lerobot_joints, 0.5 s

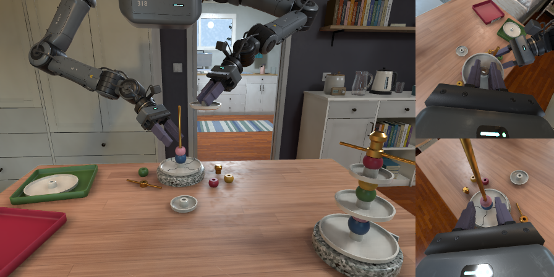R joints 13 33 -62 102 -6 -30 -146, 414 2 948, 52 57 -64, 74 -67 0, 45. L joints 52 60 -87 118 -20 -12 -120, 430 98 1071, 35 -68 -64, -89 -46 0, 21. Torso joints 786. Base. Camera 1161 -49 1186, -93 20 -30, 21 98 1
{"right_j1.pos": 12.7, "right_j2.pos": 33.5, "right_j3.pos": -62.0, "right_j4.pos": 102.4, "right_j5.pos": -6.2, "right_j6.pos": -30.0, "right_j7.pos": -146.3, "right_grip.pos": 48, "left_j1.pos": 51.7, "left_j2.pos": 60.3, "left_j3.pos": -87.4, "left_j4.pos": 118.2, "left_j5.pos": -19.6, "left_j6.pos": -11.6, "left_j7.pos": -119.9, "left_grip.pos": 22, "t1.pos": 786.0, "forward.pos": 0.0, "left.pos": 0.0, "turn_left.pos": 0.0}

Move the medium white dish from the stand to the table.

{"right_j1.pos": 12.8, "right_j2.pos": 33.6, "right_j3.pos": -62.2, "right_j4.pos": 102.3, "right_j5.pos": -6.1, "right_j6.pos": -29.9, "right_j7.pos": -146.2, "right_grip.pos": 48, "left_j1.pos": 43.0, "left_j2.pos": 59.7, "left_j3.pos": -90.7, "left_j4.pos": 100.8, "left_j5.pos": -9.9, "left_j6.pos": 2.6, "left_j7.pos": -131.7, "left_grip.pos": 13, "t1.pos": 786.6, "forward.pos": 0.0, "left.pos": 0.1, "turn_left.pos": 0.0}
